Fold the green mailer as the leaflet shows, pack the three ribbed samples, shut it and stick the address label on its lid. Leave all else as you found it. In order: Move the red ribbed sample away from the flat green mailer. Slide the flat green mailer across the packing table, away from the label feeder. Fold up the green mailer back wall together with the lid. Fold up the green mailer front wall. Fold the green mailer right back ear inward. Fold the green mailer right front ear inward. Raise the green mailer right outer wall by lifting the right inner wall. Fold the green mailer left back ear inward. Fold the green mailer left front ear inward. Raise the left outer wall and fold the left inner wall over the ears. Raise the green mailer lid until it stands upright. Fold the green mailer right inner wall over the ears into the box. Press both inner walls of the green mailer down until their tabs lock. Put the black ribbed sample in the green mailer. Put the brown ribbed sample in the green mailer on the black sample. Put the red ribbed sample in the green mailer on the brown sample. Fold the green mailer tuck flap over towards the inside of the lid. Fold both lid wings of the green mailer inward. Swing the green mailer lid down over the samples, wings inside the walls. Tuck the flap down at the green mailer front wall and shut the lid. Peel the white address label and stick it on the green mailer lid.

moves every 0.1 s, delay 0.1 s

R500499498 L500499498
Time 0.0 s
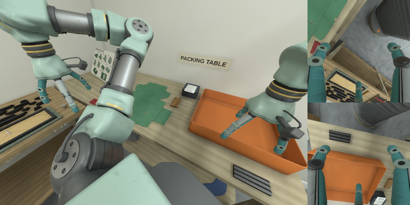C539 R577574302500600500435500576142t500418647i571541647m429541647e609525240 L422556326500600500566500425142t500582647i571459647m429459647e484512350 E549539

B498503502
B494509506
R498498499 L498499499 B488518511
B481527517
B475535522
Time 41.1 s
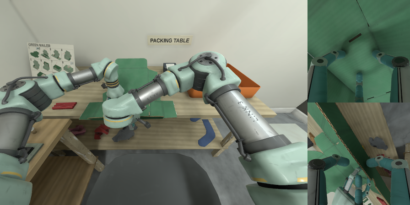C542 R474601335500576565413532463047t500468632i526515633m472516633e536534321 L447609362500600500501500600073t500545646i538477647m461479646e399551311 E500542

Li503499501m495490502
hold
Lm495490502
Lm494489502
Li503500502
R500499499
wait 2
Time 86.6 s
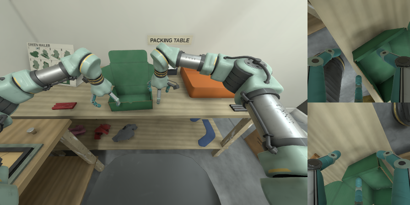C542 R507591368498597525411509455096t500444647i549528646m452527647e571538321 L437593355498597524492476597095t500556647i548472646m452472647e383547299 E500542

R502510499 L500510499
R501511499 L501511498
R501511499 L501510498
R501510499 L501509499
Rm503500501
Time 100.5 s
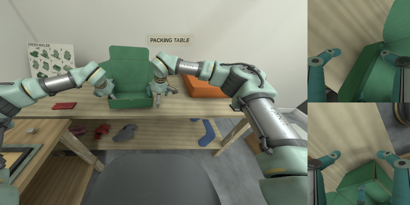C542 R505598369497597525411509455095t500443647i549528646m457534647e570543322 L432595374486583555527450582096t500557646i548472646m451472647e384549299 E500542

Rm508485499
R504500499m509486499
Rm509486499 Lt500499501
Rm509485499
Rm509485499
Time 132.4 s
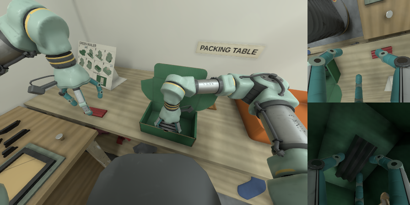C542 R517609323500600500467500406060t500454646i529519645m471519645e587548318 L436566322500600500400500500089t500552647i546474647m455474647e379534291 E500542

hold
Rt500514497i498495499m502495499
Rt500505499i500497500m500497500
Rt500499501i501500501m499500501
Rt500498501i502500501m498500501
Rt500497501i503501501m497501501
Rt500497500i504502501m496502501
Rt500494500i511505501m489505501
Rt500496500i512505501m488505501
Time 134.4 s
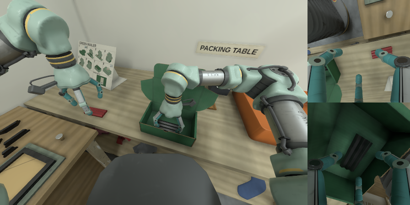C542 R517594322500600500467500406089t500447647i545527647m455526647e587536316 L436566322500600500400500500089t500552647i546474647m455474647e379534291 E500542

R545459472500516500500 L501499499
R561474465500522500500
R572486461499525500500
R576490460499527500500
R578491459499528500500
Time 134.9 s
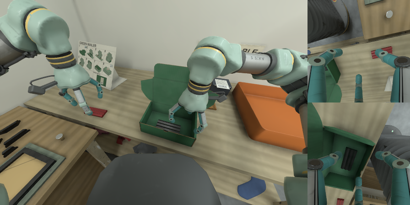C542 R541580309500600500441500419089t500447647i545527647m455526647e610532302 L436566322500600500400500500089t500552647i546474647m455474647e379534292 E500542

R578492463500529500500
R579493476500532500500
R576494495500534499500
R564497524499534499500
R548500551499533499500
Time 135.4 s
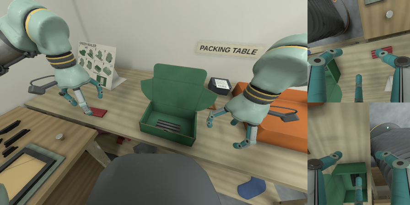C542 R572577303499600501411500454089t500447647i545527647m455526647e634537275 L436566322500600500400500500089t500552647i546474647m455474647e378534292 E500542

R532503572499529499500
R522504582500526499500
R516505586500524499500
R514505586501523499500
R513505587501523499500
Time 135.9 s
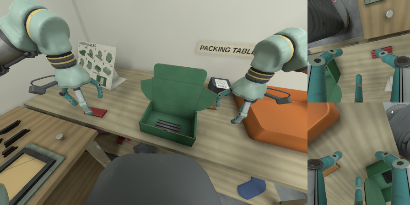C542 R582579334499600499400499490089t500447647i545527647m455526647e628537283 L436566322500600500400500500089t500552647i546474647m455474647e379534292 E500542

R512505586501523499500
R512505583501522499500
R511505579501521499500
R508504560501516498500
R504502535
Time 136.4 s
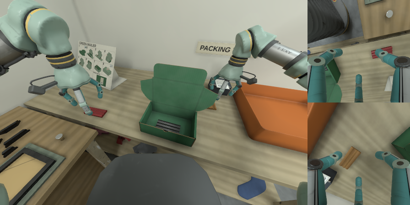C542 R587580364499600499402499518089t500447647i545527647m455526647e611536301 L436566322500600500400500500089t500552647i546474647m455474647e379534291 E500542

hold
hold
hold
hold
hold
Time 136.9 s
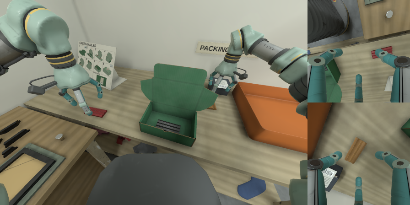C542 R588581370500600500403500524089t500447647i545527647m455526647e609535304 L436566322500600500400500500089t500552647i546474647m455474647e378534291 E500542

hold
R499499500 L500499500
R498499500
hold
hold
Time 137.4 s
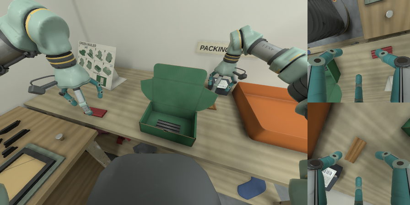C542 R587581370500600500403500523089t500447647i545527647m455526647e608535304 L436566322500600500400500500089t500552647i546474647m455474647e379534291 E500542

hold
R501517501
R502535505
R504551507
R504554508
R503548506
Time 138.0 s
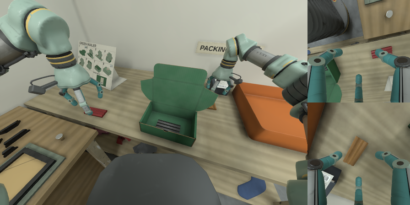C542 R588593372500600500403500523089t500447647i545527647m455526647e608544306 L436566322500600500400500500089t500552647i546474647m455474647e379534291 E500542

R501540503
R500532501
R500526500
R500517499
hold
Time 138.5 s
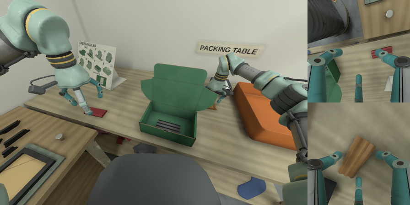C542 R588608374500600500403500523089t500447647i545527647m455526647e608552306 L436566322500600500400500500089t500552647i546474647m455474647e379534291 E500542

hold
hold
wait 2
R501499498
Ri500499499m500501499
hold
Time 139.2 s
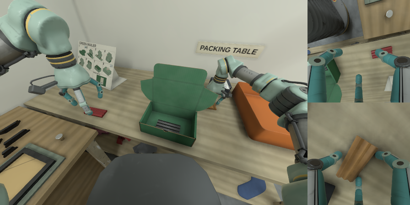C542 R588610374500600500403500523089t500447647i545526647m455526647e609553306 L436566322500600500400500500089t500552647i546474647m455474647e379534291 E500542

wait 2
Rt500508500i492496500m507495500
Rt500512496i489494495m511493496
Rt500512494i489494493m511493494
Rt500503500i497498501m503498501
Rt500507502i495495503m505496503
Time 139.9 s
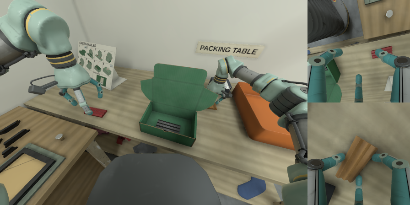C542 R589610374500600500403500523069t500455643i535522641m465522642e609553306 L436566322500600500400500500089t500552647i546474647m455474647e379534291 E500542

Rt500513501i490491502m510492501
Rt500515498i486489498m514489498
Rt500517496i488489495m512489496
Ri492489495m508489496
Rt500516497i495489497m504489497
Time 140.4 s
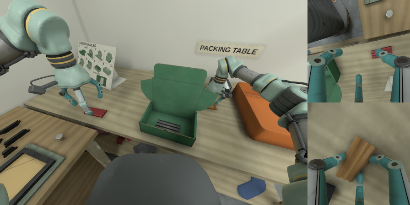C542 R589610374500600500403500523060t500456646i528520644m472520645e609553306 L436566322500600500400500500089t500552647i546474647m455474647e379534291 E500542

R500493499i497488498m503489498
R500483498i498488498m502488498
R499466496
R497450491
R495439484t500517496i499488498m501488498
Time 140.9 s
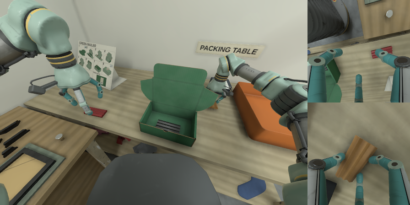C542 R588604373500600500403500523060t500455646i528519644m472519645e609548305 L436566322500600500400500500089t500552647i546474647m455474647e379534291 E500542

R493434477
R492441463500497500500i500488498m500488498
R490456446500492500500
R489472429500489500500
R488484419500486500500
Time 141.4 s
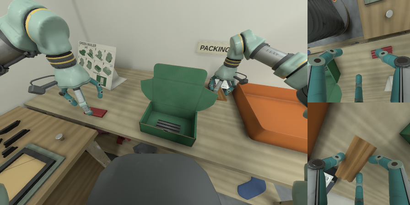C542 R585580357500600501401500517060t500454646i528518644m471518644e618536295 L436566322500600500400500500089t500552647i546474647m455474647e379534291 E500542

R488491415500485500500i501489498m499488498
R488494413500485500500
R487495413499485500500
R486495413499484500500
R481495416499482499500i491494497m509494497
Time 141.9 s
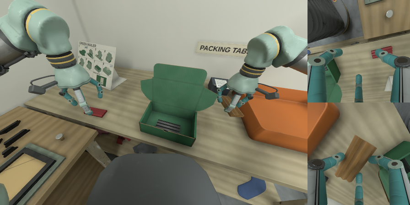C542 R580578326501600502400501498060t500453646i528518644m471518644e632538278 L436566322500600500400500500089t500552647i546474647m455474647e379534292 E500542

R473495420500479499500
R459495441500476499500
R442495471500472499500e472485541
R430496504499471499500
R424496528499472499500
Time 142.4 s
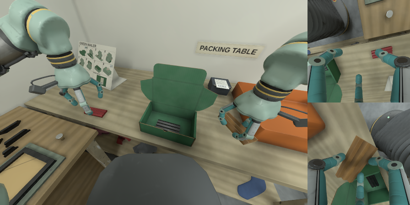C542 R562576303502600503407503462057t500456646i525520643m475520644e627534285 L436566323500600500400500500089t500552647i546474647m455474647e378534292 E500542

R425497541499474500500
R426497545500475500500
R440498538501480500500
R462498524501487500500
Rt500516497i496491498m505491498
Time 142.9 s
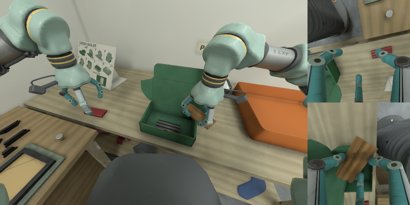C542 R537575317503600502423504436057t500456646i525520643m475520644e603529306 L436566322500600500400500500089t500552647i546474647m455474647e379534291 E500542

hold
hold
hold
hold
R500499499
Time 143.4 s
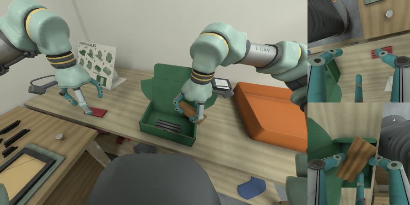C542 R535575319502600503425504434057t500456646i525520643m475520644e602529307 L436566322500600500400500500089t500552647i546474647m455474647e379534292 E500542

R487506501499490501500
R464519504498471501500
R449535507497458501500
R449548508498458501500
R463555507499469501500
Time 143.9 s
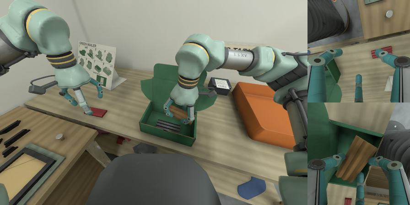C542 R522585321501600501454501411056t500456646i525520643m475520644e591533314 L436566322500600500400500500089t500552647i546474647m455474647e379534292 E500542

R481558505
R494551503500493501500
R500539501i496490498m504490498
R501525500
hold
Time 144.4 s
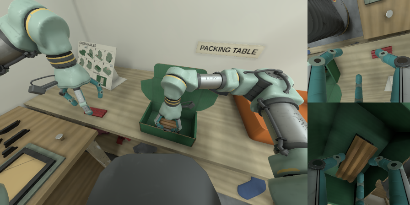C542 R517604323500600500468500405056t500455646i525520643m475520644e587546318 L436566322500600500400500500089t500552647i546474647m455474647e379534291 E500542

hold
hold
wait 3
R502499499
hold
hold
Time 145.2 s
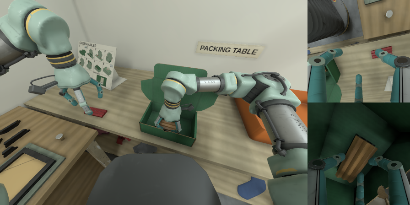C542 R517606323500600500468500405056t500455646i525520643m475520644e587547318 L436566322500600500400500500089t500552647i546474647m455474647e379534292 E500542

hold
Rt500512498i496494498m504494498
Rt500504500i499497500m501497500
Rt500499501i501500501m499500501
Rt500498501i502501503m498501502
Rt500497500i503501502m497501502
Rt500497500i504502502m496502502
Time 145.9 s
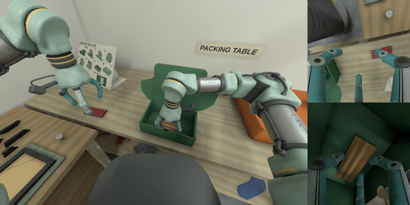C542 R517606323500600500468500405063t500452647i527522646m472522646e587547318 L436566322500600500400500500089t500552647i546474647m455474647e379534292 E500542

Rt500494499i512504501m488504501
Rt500496500i514504501m487504501
Rt500498500i513503500m488503500
Ri508502500m492502500
Ri505501500
